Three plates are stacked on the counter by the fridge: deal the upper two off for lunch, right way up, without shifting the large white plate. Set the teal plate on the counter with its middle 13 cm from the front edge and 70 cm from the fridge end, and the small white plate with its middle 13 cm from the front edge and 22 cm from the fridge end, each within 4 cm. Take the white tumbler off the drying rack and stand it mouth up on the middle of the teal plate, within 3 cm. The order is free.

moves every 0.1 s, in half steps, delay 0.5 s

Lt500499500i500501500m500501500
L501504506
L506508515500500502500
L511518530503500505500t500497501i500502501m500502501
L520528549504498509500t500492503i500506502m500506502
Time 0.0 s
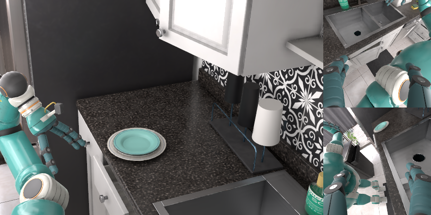C530 R547717459455552572588541524126t500425646i512574647m488574647e540733369 L444697522559577474470490405126t500575645i512426647m488426647e387712576

L525536562507498511500t500497501i500501501m500501501
L527540570507498513500t500490503i500508502m500508502
L527540572507498513500t500500498i500501499m500501499
L527542572507498513500t500500498
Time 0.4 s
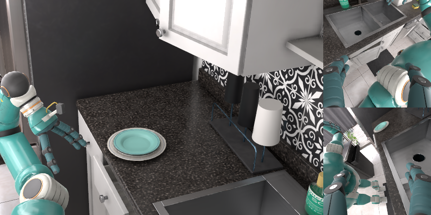C530 R547717459455552572588541524126t500425646i512574647m488574647e540733369 L445698524558577474470490405126t500574646i512427647m488427647e387713575

L527542572507498513500t500502497i500500498m500500498
L527542572507496513500t500498499i500502499m500502499
L527542574507496513500t500496499i500503499m500503499
L527542572509498512500t500496500i500504500m500504500e510498506
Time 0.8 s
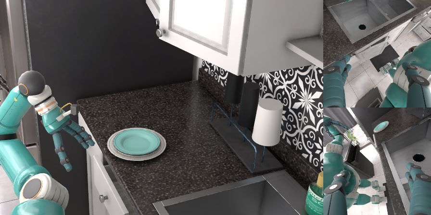C530 R547717459455552572588541524126t500425646i512574647m488574647e540733369 L450706538551583477472491404116t500566648i512433649m488433649e383718573

L527540572509498512500t500497500i500504500m500504500
L529540571507498513500t500498500i500505500m500505500
L527542572507498513500t500498500i500505500m500505500
L527542572507498511500t500497500i500505500m500505500
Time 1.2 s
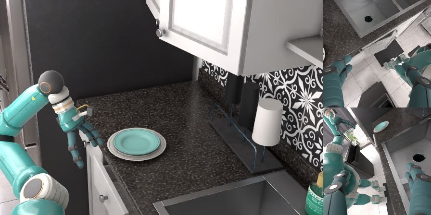C530 R547717459455552572588541524126t500425646i512574647m488574647e540733369 L455715553543588482474493404114t500566646i512434647m488434647e382720572

L527542572507498511500i500505500m500505500
L529542571509498512500t500496500i500505500m500505500
L529540571509498512500t500492500i500505500m500505500e528482516
L529540571507498513500t500496500i500505500m500505500e531486517
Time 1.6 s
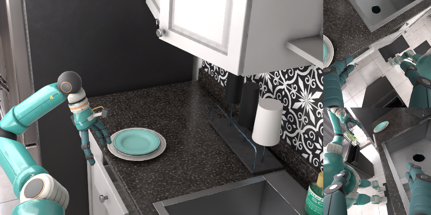C530 R547717459455552572588541524126t500425646i512574647m488574647e540733369 L461724569534593486475495403105t500562645i512440647m488440647e383718573

L527542572507498513500t500492500i500505500m500505500
L527542570507498513500t500498500i500505500m500505500
L527542570507498513500t500493500i500505500m500505500
L527542570507498513500t500498500i500505500m500505500
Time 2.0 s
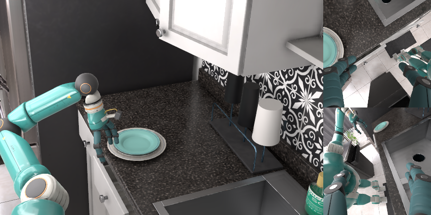C530 R547717459455552572588541524126t500425646i512574647m488574647e540733369 L466734584525596491476497403095t500558646i512445647m488445647e387714575

L527542572509498512500t500498500i500505500m500505500
L529542571509498510500t500497500i500505500m500505500
L528540567507498511500i500505500m500505500
L525538564507498511500t500496500i500504500m500504500
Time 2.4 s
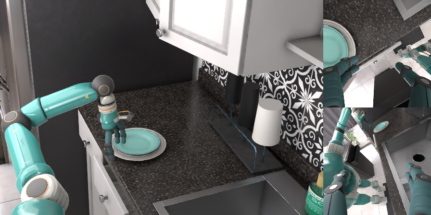C530 R547717459455552572588541524126t500425646i512574647m488574647e540733369 L472743600516599495478499403083t500551646i512451647m488451647e395709579

L520530551506498509500t500497500
L512520534505500505500t500497500
L506510517503500503500t500496500i500503500m500503500
Lt500492499i500507499m500507499
